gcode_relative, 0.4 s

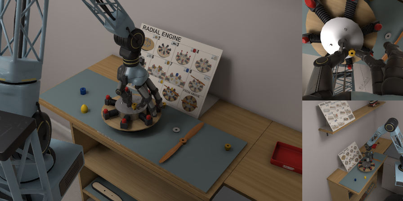R 523 -159 1017, -2 -6 -100, -11 -99 6, 16, tips 0 -23 175, 30 95 176, 0 16 178, -30 94 176. Base. Camera -526 -553 1844, 77 24 -59, 31 -95 1

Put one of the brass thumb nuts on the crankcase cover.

G91 G1 X0.5 Y1.4 Z-2.0 A-0.2 B-2.0 C17.3 S18.3
M100 (thumb) 0.0 -11.8 3.7
M100 (middle) 0.0 17.6 6.6
